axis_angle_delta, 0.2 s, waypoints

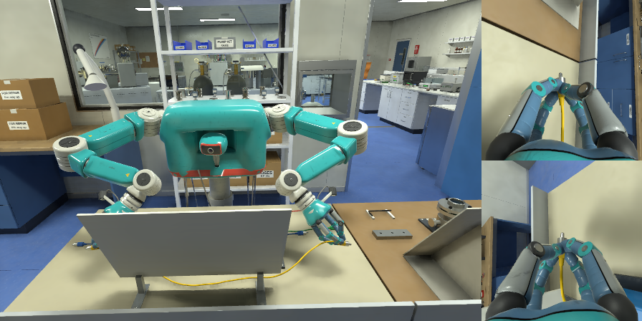R 510 -320 115, 53 -61 -59, -19 59 -78, 3, tips 0 -2 120, 6 0 123, 0 14 121, -14 0 121. L 522 372 107, 49 63 -60, 19 59 78, 3, tips 0 1 121, 6 0 123, 0 -15 121, -14 0 121. Base. Camera 1118 80 582, -93 2 -36, 3 100 -2

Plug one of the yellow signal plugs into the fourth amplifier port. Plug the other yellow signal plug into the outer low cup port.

right position: -1.6 1.6 2.3; rotation: 0.66 -0.75 -0.09 16.8; gripper: 0.0; thumb: 0.0 1.6 -1.2; index: -3.0 0.0 -2.5; middle: 0.0 -2.7 -1.9; ring: 2.7 0.0 -1.9
left position: -1.7 -2.1 2.4; rotation: -0.65 -0.76 0.10 17.2; gripper: 0.0; thumb: 0.0 -1.8 -1.4; index: -3.0 0.0 -2.6; middle: 0.0 2.7 -1.9; ring: 2.5 0.0 -1.8
base: 0.0 0.0 0.0
